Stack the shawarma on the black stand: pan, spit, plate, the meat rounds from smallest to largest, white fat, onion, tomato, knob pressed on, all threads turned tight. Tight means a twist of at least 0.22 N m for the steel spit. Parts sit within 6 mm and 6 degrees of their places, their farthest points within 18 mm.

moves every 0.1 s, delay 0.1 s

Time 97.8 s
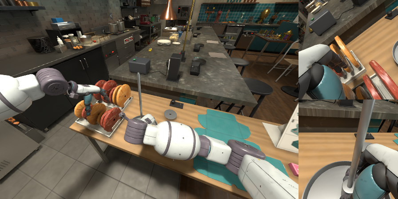C542 R491643348473591530574500567026t521532653i530578654m506578655e595616290 L425612361500600500455500411119t521514652i530370653m506370655e333552255 E506541

Rt503514497i499493498m500494498
Rt503511498i500494499m500495498
Rt502511498
Rt502512498i500493498
Rt502514497m501494498
Rt503516496i499492497
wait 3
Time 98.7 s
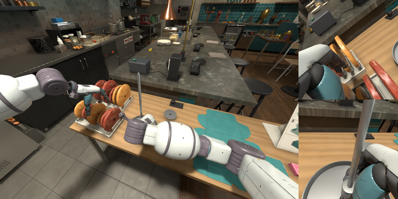C542 R491643348473591530574500567028t521531654i530579655m505579655e595616290 L425612361500600500455500411119t521514652i530370653m506370655e333552255 E506541

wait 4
Rt502510498i500494498m500496498
Rt500502500i500499500m500499500
Rt500499500i500501500m500501500
hold
Ri500501500m500501500
Rt500499500i500501500m500501500
Rt500497500i500504500m500504500
Rt500494500i500507500m500510500
Rt500496500i500507500m500508500
Rt501500500m500504500
Rt500503500m500500499
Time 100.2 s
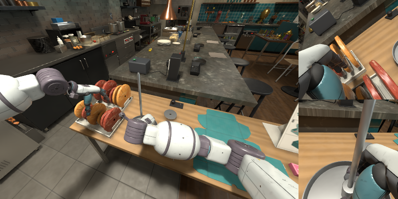C542 R490643348473591530574500567041t521525653i530586654m505588655e595616290 L425612361500600500455500410119t521514652i530370653m506370655e333552255 E506541

hold
R500500500500497500500
R500500500501487499500
R501500501502477498500e534481497
R502499501503467498500
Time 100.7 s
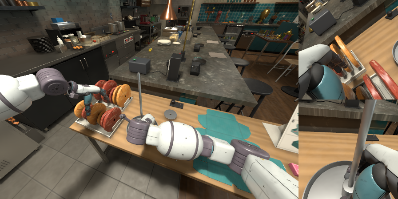C542 R490643348471592527566499575039t521528653i530588654m505588654e597615290 L425612361500600500455500411119t521514652i530370653m506370655e334552255 E506541

R502499501504461499500e554467490
R501500501503459500500
R501499502502458501500e549461490
R501499502501457501500
R501498502500458502500e533452501
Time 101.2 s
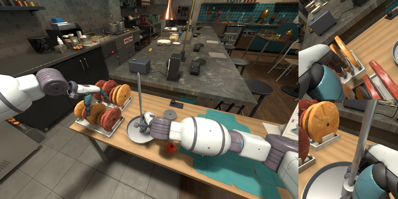C542 R490644348461592504494493600039t521528653i530588654m505588654e625594286 L425612361500600500455500410119t521514652i530370653m506370655e333552255 E506541

R500498502500461502500
R500497503500464502500e511446517
R500498503499470502500
R500497504499475502500
R499499502499478501500
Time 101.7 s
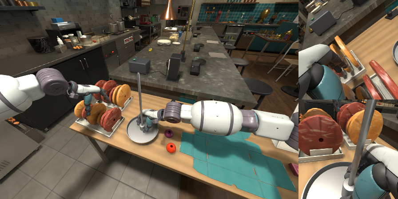C542 R490643347464591482443493582039t521528653i530588654m505588654e630574292 L425612361500600500455500410119t521514652i530370653m506370655e333552255 E506541

R500499503500479500500
R499499503500480500500
R498499502499479500500e489514505
R498499501499478500500e489535499
R499500501500476501500e484541499
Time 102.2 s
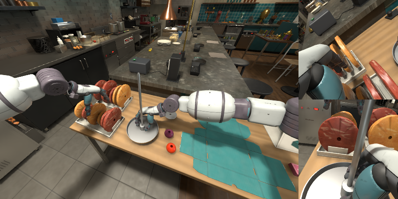C542 R490643348473591470417494555039t521528653i530588654m505588654e625565299 L425612361500600500455500410119t521514652i530370653m506370655e333552255 E506541

R499500501500470501500
R498500501500463500500
R496500501500459499500
R495500501500459497500t500502500i500499500m500499500e445501531
R495500501500459496500t500506500i500495500m500496500e441492533
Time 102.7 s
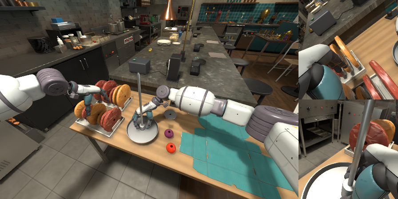C542 R490643347494591460400493498039t521528653i530588654m505588654e610580305 L425612361500600500455500410119t521514652i530370653m506370655e333552255 E506541

R496500500501459495500e440488530
R497500499502463495500t500501500i500495500m500496500e446488524
R497500499502470495500i500495500m500496500
R498500500502483496500t499499499i500495500m500496500
Ri500495500m500496500
